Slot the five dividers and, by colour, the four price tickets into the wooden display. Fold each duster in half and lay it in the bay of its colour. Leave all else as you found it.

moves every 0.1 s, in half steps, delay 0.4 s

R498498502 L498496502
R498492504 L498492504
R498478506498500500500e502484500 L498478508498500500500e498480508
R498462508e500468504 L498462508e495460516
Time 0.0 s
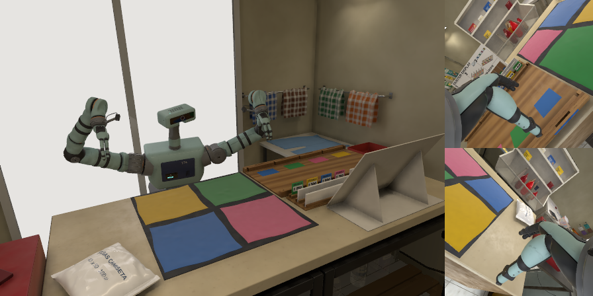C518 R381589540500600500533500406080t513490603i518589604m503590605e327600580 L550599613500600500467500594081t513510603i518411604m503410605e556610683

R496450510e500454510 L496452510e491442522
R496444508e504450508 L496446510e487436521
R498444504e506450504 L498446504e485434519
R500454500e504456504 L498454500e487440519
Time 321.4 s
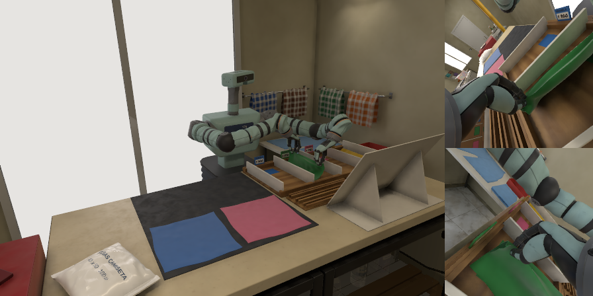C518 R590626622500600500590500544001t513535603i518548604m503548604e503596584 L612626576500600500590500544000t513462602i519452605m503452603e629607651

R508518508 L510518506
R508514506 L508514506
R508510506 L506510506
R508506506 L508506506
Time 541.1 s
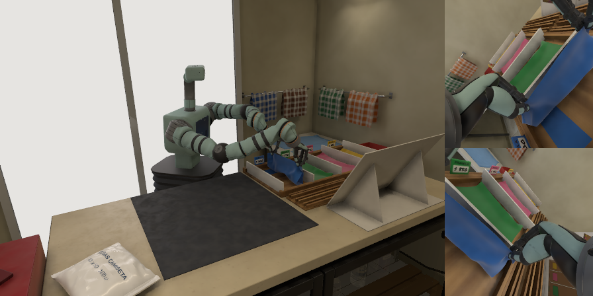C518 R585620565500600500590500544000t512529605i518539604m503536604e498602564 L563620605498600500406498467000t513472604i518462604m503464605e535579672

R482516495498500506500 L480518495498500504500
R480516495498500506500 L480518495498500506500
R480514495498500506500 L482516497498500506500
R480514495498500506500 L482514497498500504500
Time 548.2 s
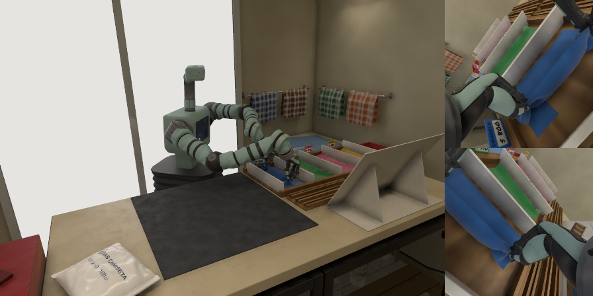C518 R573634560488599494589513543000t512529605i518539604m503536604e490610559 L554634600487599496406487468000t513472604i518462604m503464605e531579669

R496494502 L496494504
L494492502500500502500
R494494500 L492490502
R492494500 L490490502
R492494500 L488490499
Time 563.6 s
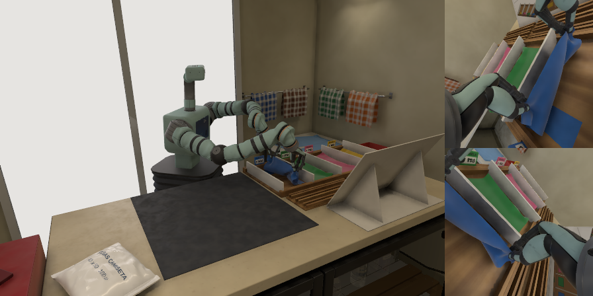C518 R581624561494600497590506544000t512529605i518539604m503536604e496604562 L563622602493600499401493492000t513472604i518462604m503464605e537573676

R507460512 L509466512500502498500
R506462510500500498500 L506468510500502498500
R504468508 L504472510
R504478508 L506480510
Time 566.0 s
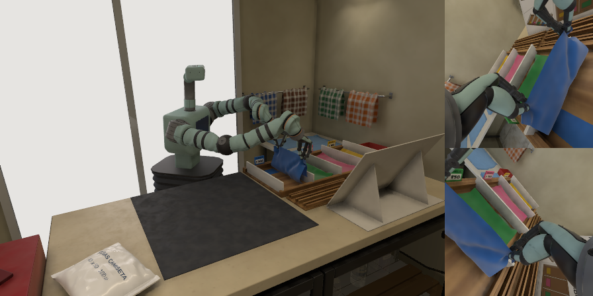C518 R589613566500600500590500544000t512529605i518539604m503536604e502594568 L571613608500600500400500495000t513472604i518462604m503464605e540568682

R488510497 L490512500
R494514502 L490514502
R498516504 L490514502
R500516504 L490514500500500502500
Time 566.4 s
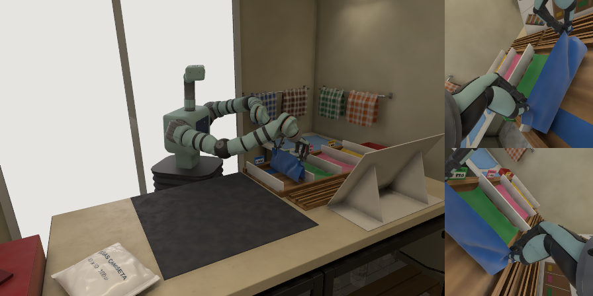C518 R586614565500600500590500544000t512529605i518539604m503536604e500598566 L568615607500600500400500495000t513472604i518462604m503464605e539568681

R498516504 L486516497500500504500
R496514502 L484516497500498506500
R496514502498500502500 L482514495500498506500
R496514502 L480514495500498504500
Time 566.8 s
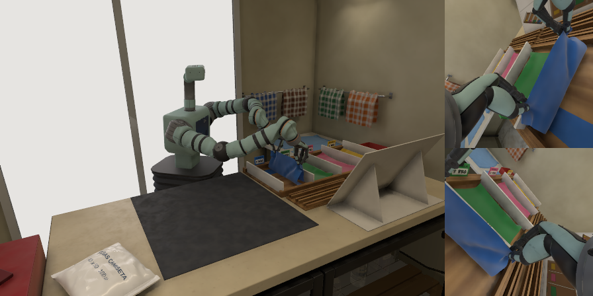C518 R585618565500600500590500544000t512529605i518539604m503536604e498600564 L566618606500600500400500495000t513472604i518462604m503464605e539570680

R494512502498500502500 L480514497498498504500
R488512499498500504500 L482512497498498504500
R486512497498500504500 L482512497500498504500
R484510495498500504500 L484512497500498504500
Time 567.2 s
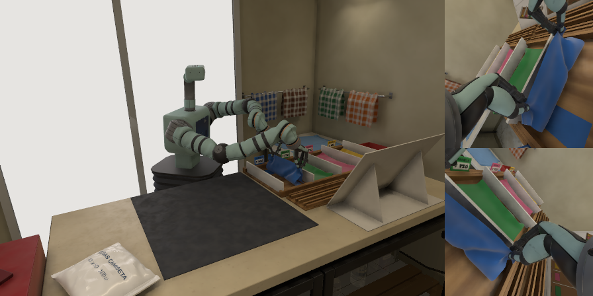C518 R585622565499600499590501544000t512529605i518539604m503536604e498603564 L563622604496600500400496494000t513472604i518462604m503464605e538572678

R484510495498500504500 L486510497500498504500
R484510497500500504500 L486510497500498504500
R486508497500500504500 L486510499500498504500
R486506497498500504500 L488508499
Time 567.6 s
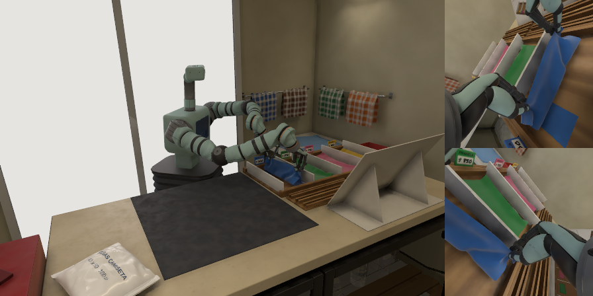C518 R583626564497600498590504544000t512529605i518539604m503536604e497605564 L559626602493600500401493492000t513472604i518462604m503464605e537574676

R486508497498500504500 L490508500500498502500
R486508497498500504500 L490508500
R488506497498500504500 L490506500498500502500
R488504497498500504500 L490504502
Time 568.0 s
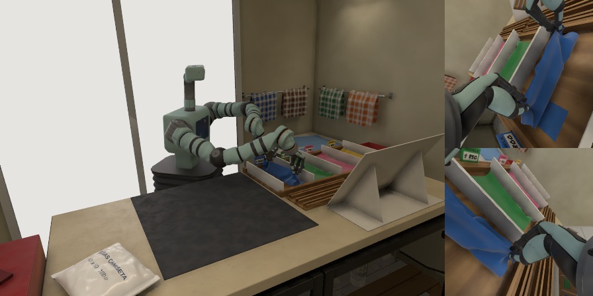C518 R580629562494600497590507543000t512529605i518539604m503536604e495607562 L557629601490599499401490490000t513472604i518462604m503464605e536576675

R488504497 L492504502500500502500
R490504498498500502500 L492506502
R490504498 L492504502
R490502500500500502500 L492504502
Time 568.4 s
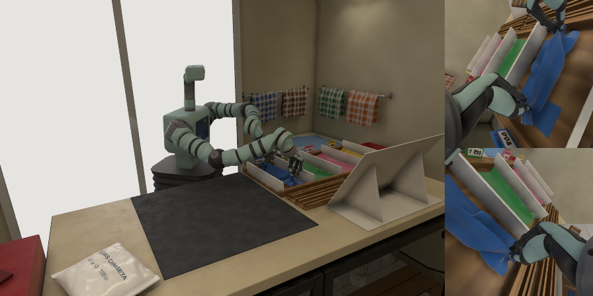C518 R577631561491600496590510543000t512529605i518539604m503536604e493608561 L555631600488599499401488490000t513472604i518462604m503464605e535577673

R490500500500500504500 L492504502500500502500
R492502500 L494502502
R494502502 L494502502
R494500502
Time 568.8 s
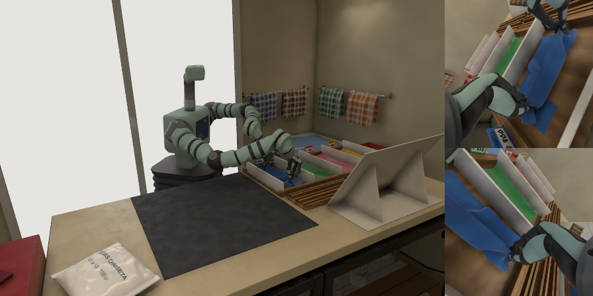C518 R575633560490599495589512543000t512529605i518539604m503536604e492609560 L554633599487599499401487490000t513472604i518462604m503464605e535578673

hold
hold
hold
R496496502498500502500 L498498504498500502500
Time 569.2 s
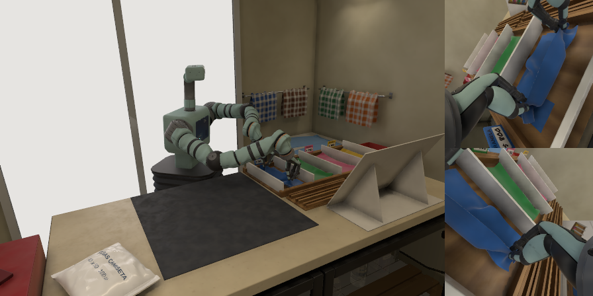C518 R574634560488599495589513543000t512529605i518539604m503536604e491610560 L553634599487599499401486490000t513472604i518462604m503464605e534579672

L496498502
R494498500 L494500502500500502500
R490500498 L492500502500498502500
R488502497 L492502500500498504500
R490502498498500502500 L492502500500498504500
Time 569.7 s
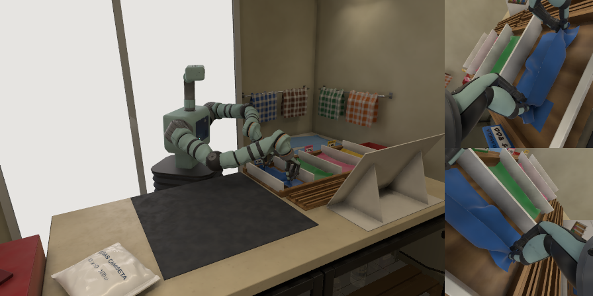C518 R573634559487599494589514543000t512529605i518539604m503536604e491610559 L552634599486599498402486490000t513472604i518462604m503464605e534579672

R490502498 L492504502
R490502500500500502500 L492504502500498502500
R490502500500500502500 L492504502
R492502500 L492502502498498502500
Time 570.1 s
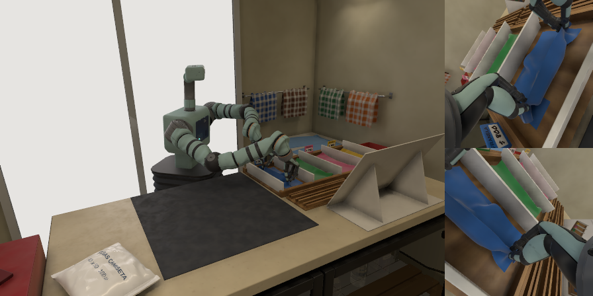C518 R572635558487599494589514543000t512529605i518539604m503536604e489611559 L551635598483599498402483489000t513472604i518462604m503464605e534579672

R494502500498500502500 L494502502
R494500500
R496498502 L498500504
hold
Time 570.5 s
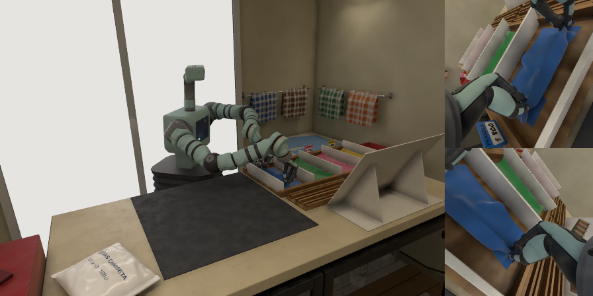C518 R570637557486599493589516543000t512529605i518539604m503536604e488611558 L550637598482598498402482487000t513472604i518462604m503464605e533580671

hold
L498496504
hold
R496496502 L496496504
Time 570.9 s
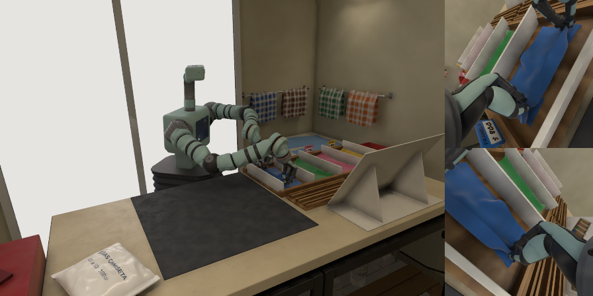C518 R569637557485599492589517543000t512529605i518539604m503536604e487612557 L549638597482598497403481487000t513472604i518462604m503464605e533581671

R492496500 L492496502
R490496498 L490496500
R490496498 L490494500
R490496500 L492494502
R492494500 L494496502t502481493i497511494m501504497
R494494500t502516495i499494497m500501500 L494496502t501486495i499505497m501500498
R494496502t501504498i500507501m500511501 Lt500496499i500493501m500490501
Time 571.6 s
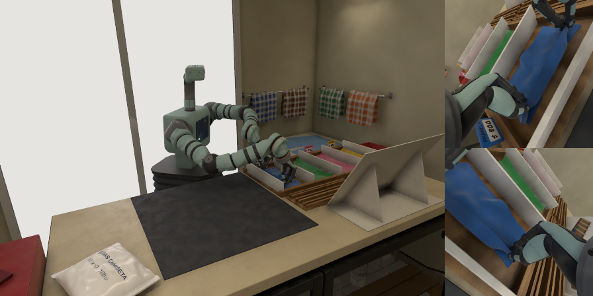C518 R568637557485599492589517543000t512529605i518539604m503536604e487612557 L548637597482598497403481487000t513472604i518462604m503464605e532581670

R492496502t500496500i500515502m500514501 L494496502t499504500i499486501m500485501e492492492
R492494500t500493500i500515500m500514500 L494494502t499506501i499484501m500486500e492488494
R492492500m500511501 L494492502i499488500m501489500e492488494
R492490500t500496500i500504499m500506500 L494492502i499495500e492490494
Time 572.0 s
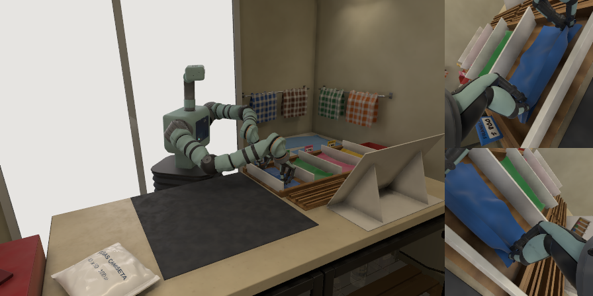C518 R567637556485599492589517543000t512529605i518539605m503537604e485612556 L547637596482598497403481487000t513471604i519461604m503463604e532581669

R492488500t500499500 L496488504i499500500m501498501
R494484502 L496482504i500501500
R498476504 L498476504
R500468504m500499500 L500470504500500498500
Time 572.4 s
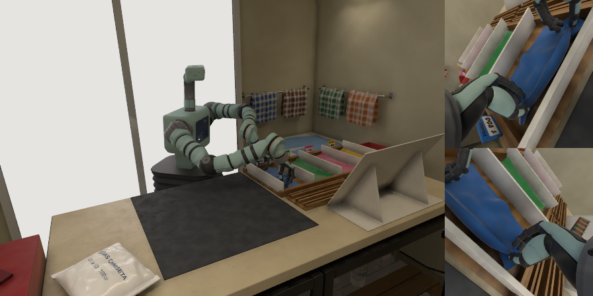C518 R566637555485599492589517543016t512525605i518554605m503553605e484612555 L546637596482598497403482487016t513475604i518446605m503448605e531578669

R502460506502500498500 L504462506502500494500
R506454506502500496500 L504454506502500494500
R508446506502500494500 L506448508500500494500
R508444508502500492500 L508444508500500492500
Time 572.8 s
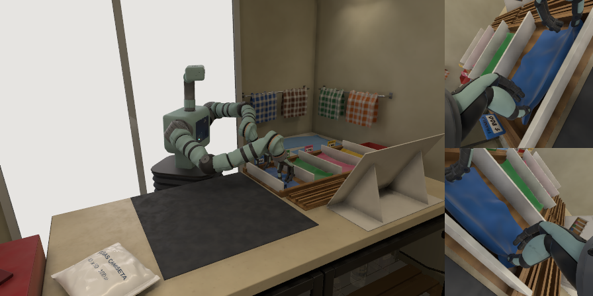C518 R565634555485599492589517543019t512524605i518555605m503555605e484611554 L546633596482598497403481487018t513476605i518445605m504445606e530575669

R508446508502500492500 L510446508500500492500
R508450508504500492500 L510452508500500492500
R508462508504500494500 L506462508500500492500
R506472506502500496500 L504472506500500494500
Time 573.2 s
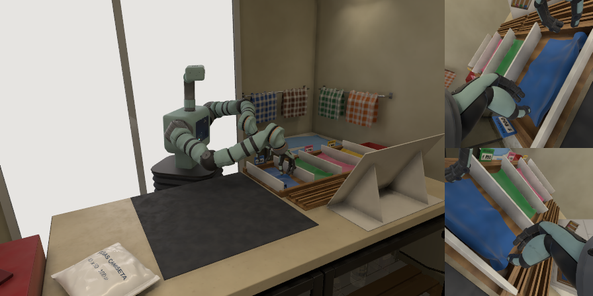C518 R566624555487599494589514543018t512524605i518555605m503554605e486606554 L547624596486599498402486487018t513476605i518445605m504446606e530570670

R502484504 L502484506
hold
R498496504
hold
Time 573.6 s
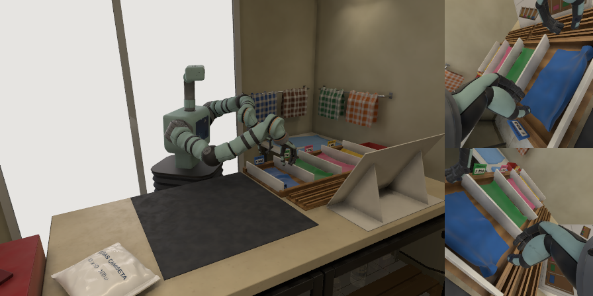C518 R569614557493600497590508543018t512524605i518555605m503554605e488601554 L549614598492600499401492487018t513476605i518445605m504446606e529564671

R498498504
R500504504
R500510504
R500516504
R502520502
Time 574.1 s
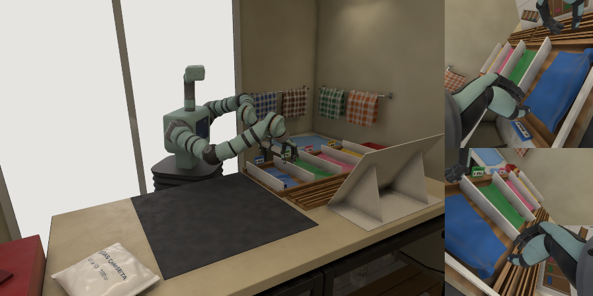C518 R569613557493600497590507543018t512524605i518555605m503554605e488600554 L550613598493600499401493487018t513476605i518445605m504446606e528563671

R502526502
R502530504
R502534504498500502500
R502536504
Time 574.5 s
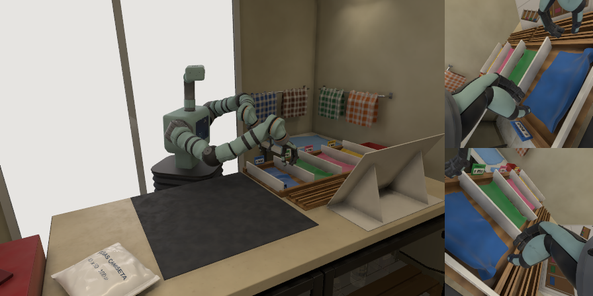C518 R570616557493600497590507543018t512524605i518555605m503554605e488602555 L550613598493600499401493487018t513476605i518445605m504446606e528563671

R502536504
R502538504498500502500
R500534502
R500530502
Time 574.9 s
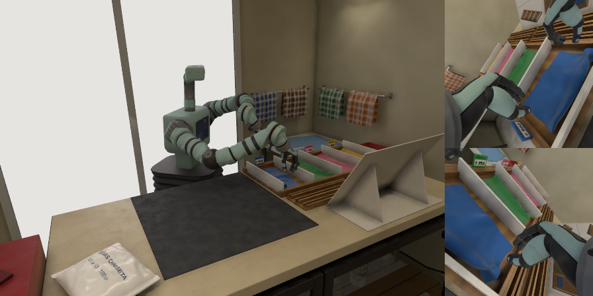C518 R570624557492600497590508543018t512524605i518555605m503554605e487606555 L550613598493600499401493487018t513476605i518445605m504446606e528563671

R498528502
R498522504500500502500
R498518504
R498514502
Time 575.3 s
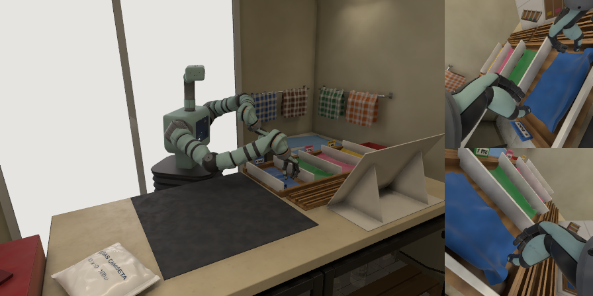C518 R571633557491600496590510543018t512524605i518555605m503554605e487610556 L550613598493600499401493487018t513476605i518445605m504446606e528563671

R498510504
R498504504
R498500504
R498500504t500499500i500501501m500502501
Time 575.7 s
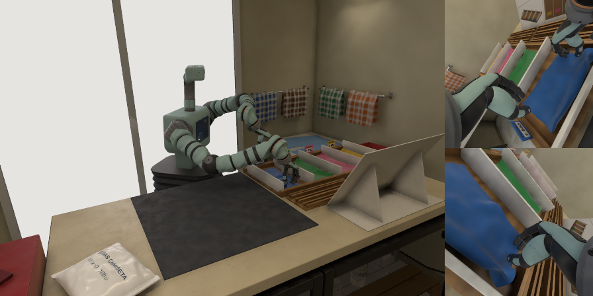C518 R571638557490599496589511543018t512524605i518555605m503554605e487613557 L550613598493600499401493487018t513476605i518445605m504446606e528563671

hold
Rt500497500i500504501m500505501
R500498502i500504500
Ri500505500m500505500 L500496502
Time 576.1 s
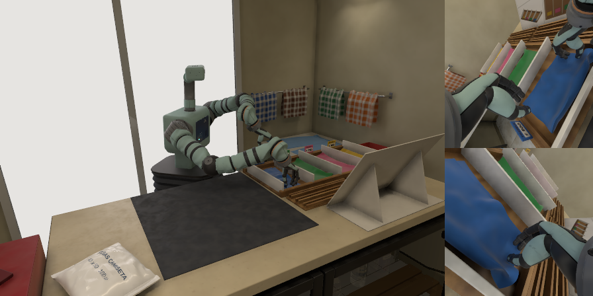C518 R571640557491599496590510543018t512524605i518555605m503554605e486614557 L550613598493600499401493487018t513476605i518445605m504446606e528563671

R500498504
Rt501498500i500505500m500505500
Rm500505501
Rt500497500i500505500m501505501
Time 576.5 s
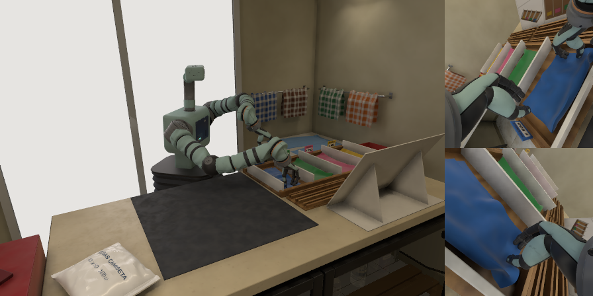C518 R571640557491599496590510543023t512521605i518557605m503557605e486614557 L550613598493600499401493487018t513476605i518445605m504446606e528563671

R500498504t500497500i500505500m501505501
Rt500497500i499506500m500506501
Rt500497500i499505500m500506500
Rt500497500i500505500m500506500
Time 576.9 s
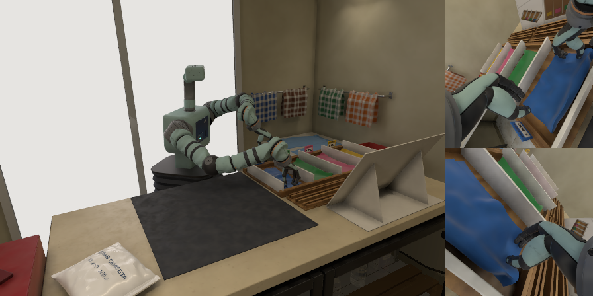C518 R571640557491599496590510543029t513519605i518561605m503561605e487614557 L550613598493600499401493487018t513476605i518445605m504446606e528563671

R500498504t500497500i500505500m500506500
Rt500496500i500505500m500506501
Ri500504500m500505501
R500498502t500496500i500505500m500506501
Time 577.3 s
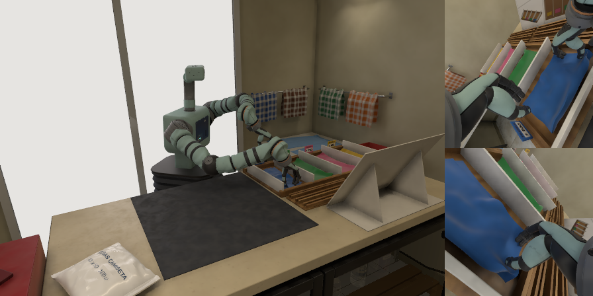C518 R571640557491599496590510543036t513516604i517566605m504565605e487614558 L550613598493600499401493487018t513476605i518445605m504446606e528563671

Rt500497500
R500498504t500496500i501504500m499506500
Rm499506500
Rt500495500i501503500m499506500
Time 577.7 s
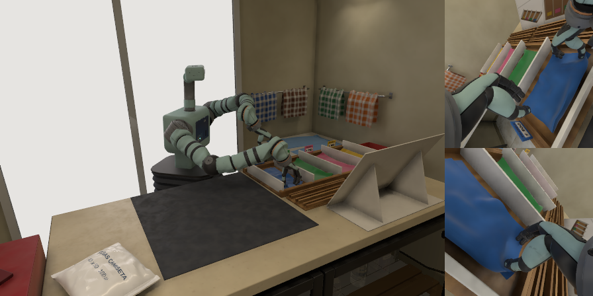C518 R572640557491599496590510543044t512513604i517570605m504569605e487614558 L550613598493600499401493487018t513476605i518445605m504446606e528563671

Rt501495500m500506501
R500498502t501495500
Rm500504501
Rt500497500i499498501
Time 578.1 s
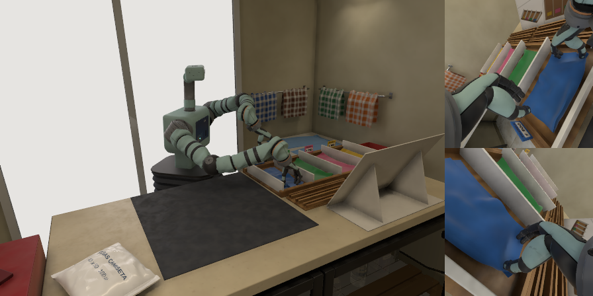C518 R572640557491599496590510543051t512510604i518574605m503573605e487613558 L550613598493600499401493487018t513476605i518445605m504446606e528563671

Rt500501500m500502500
Rt500509500i499493500m500498500
Rt501519498i500488499m500494499
Rt501528495i500482498m500491499
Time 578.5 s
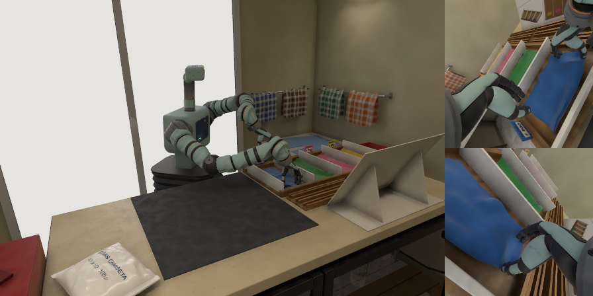C518 R572639557491599496590510543058t513505605i518576605m503575605e487613558 L550613598493600499401493487018t513476605i518445605m504446606e528563671

Rt501520496m500490499
Rt499487501i500507500m500500501
Rt499477503i500515501m500506501
Rm500509501
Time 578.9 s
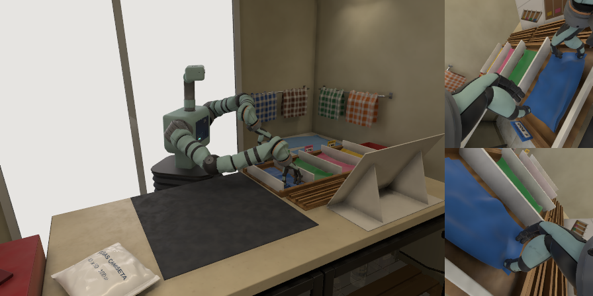C518 R572640557491599496590510543039t513517604i518566605m503572605e487613558 L550613598493600499401493487018t513476605i518445605m504446606e528563671

R498494504i500507500m500508501
R498488504i500504500m500506501
R500478504t500497500i500501500 L500498504
R500468504t500499500m500499500e508492506
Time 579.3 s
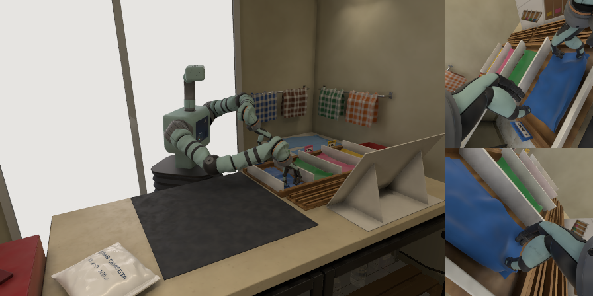C518 R572640557491599496590510543044t513512604i518569605m503569605e487613558 L550613598493600499401493487018t513476605i518445605m504446606e528563671

R498462504i500499500m500497499
R496456504
R492452502500500498500
R490448502
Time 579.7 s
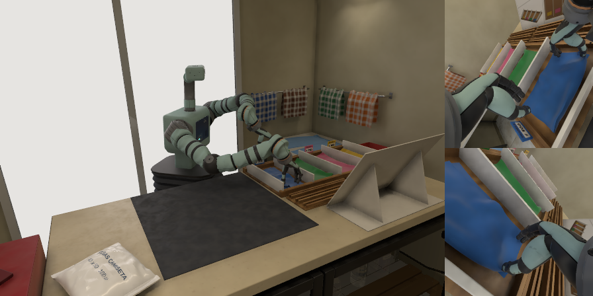C518 R572637557490599496590510543056t513506604i518573605m503576606e488612558 L550613598493600499401493487018t513476605i518445605m504446606e528563671

R490446502500500498500
R492448502500500498500
R492450502502500498500
R490456502
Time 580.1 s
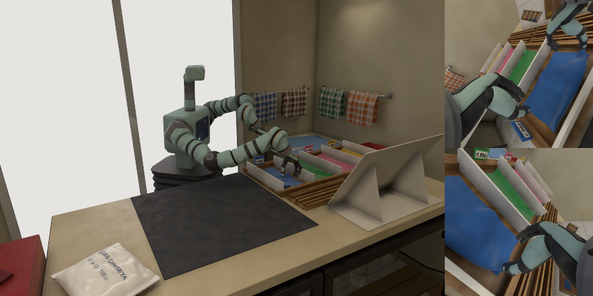C518 R571628557491600496590510543054t513506604i518573605m503573605e488609557 L550613598493600499401493487018t513476605i518445605m504446606e528563671

R492462504500500498500
R492470504500500498500
R494476502
R496484502
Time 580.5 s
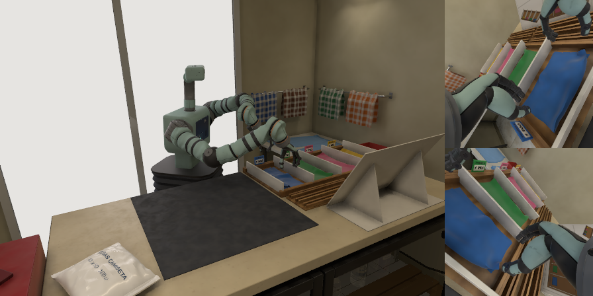C518 R570617557493600497590508543054t513506604i518573605m503573605e488603555 L550613598493600499401493487018t513476605i518445605m504446606e528563671

hold
hold
R498496504 L498496504m500499500
R494488504500502498500t500499500i500501500m500501500 L498490504t500502500i500498500m500498500
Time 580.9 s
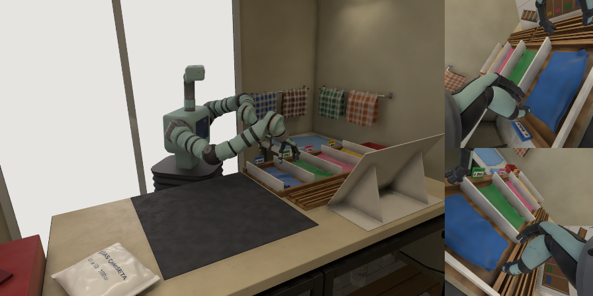C518 R569611557494600497590507543054t513506604i518573605m503573605e488600555 L550613598493600499401493487018t513476605i518445605m504446606e528563671

R488478501500504498500t500497500i500503500m500502500 L496484506i500497500m500497500
R484474501500506500500m500503500 L494480508500502498500t500504500i500496500m500496500
R484470501500506500500 L494480508500504498500t500502500i500498500m500498500
R482468503500506500500t500497500i500503500m500503500 L496478506500504500500t500505500i500495500m500495500
R480468503500508498500i500502500 L496476508500504500500t500502500i500498500m500498500
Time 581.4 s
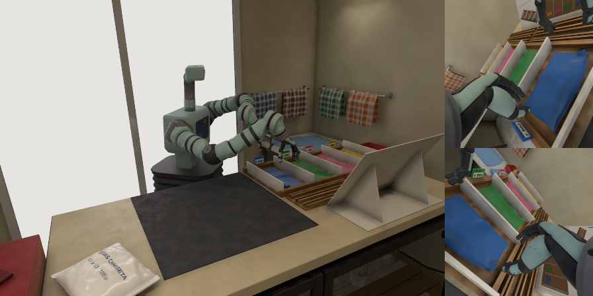C518 R568611557494600497590507543054t513506604i518573605m503573605e488600554 L550612598493600499401493487019t513477605i518445605m504445606e528563671

R476468501500510498500t500496500i500504500m500504500 L494474510500506500500t500507500i500493500m500493500
R472466501502510500500t500498500i500502500m500502500 L490472510500506498500t500502500i500499500m500499500
R468466503502512500500t500496500i500504500m500504500 L489470512500506498500t500506500i500494500m500494500
R464468502500512498500i500502500m500502500 L489468514500506500500t500502500i500499500m500499500
